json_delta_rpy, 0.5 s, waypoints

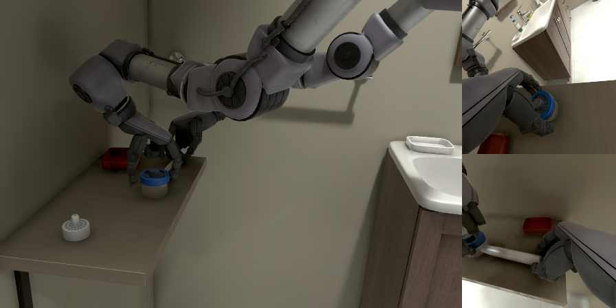R 596 10 19, -26 56 -79, 90 43 1, 15, tips 15 32 123, 22 60 124, 5 62 125, -12 43 55, -28 40 51. L 520 166 42, 1 1 -100, 42 91 1, 69, tips 15 -5 125, 24 -88 125, 5 -89 125, -11 -40 65, -27 -37 59. Base. Camera -114 748 415, 56 -75 -35, -79 -61 4

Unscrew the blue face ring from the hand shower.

{"right": {"position": {"x": -3.0, "y": 0.2, "z": -3.7}, "rotation": {"roll": -0.1, "pitch": 0.4, "yaw": 0.2}, "grip": 0.00, "thumb": {"thumb_x": 3.3, "thumb_y": 30.3, "thumb_z": -13.1}, "index": {"index_x": -1.0, "index_y": -17.1, "index_z": -7.2}, "middle": {"middle_x": 0.0, "middle_y": -12.1, "middle_z": -4.0}, "ring": {"ring_x": 0.1, "ring_y": 0.0, "ring_z": -0.1}, "little": {"little_x": 0.4, "little_y": -0.7, "little_z": 0.5}}, "left": {"position": {"x": -0.7, "y": -0.5, "z": 1.2}, "rotation": {"roll": -0.2, "pitch": 0.7, "yaw": -27.2}, "thumb": {"thumb_x": 0.0, "thumb_y": -0.2, "thumb_z": 0.0}, "index": {"index_x": 0.0, "index_y": -0.7, "index_z": -0.1}, "ring": {"ring_x": 0.0, "ring_y": 0.0, "ring_z": 0.5}, "little": {"little_x": 0.0, "little_y": 0.0, "little_z": 0.5}}, "base": {"forward": -0.1, "left": 0.1, "turn_left": 0.0}}
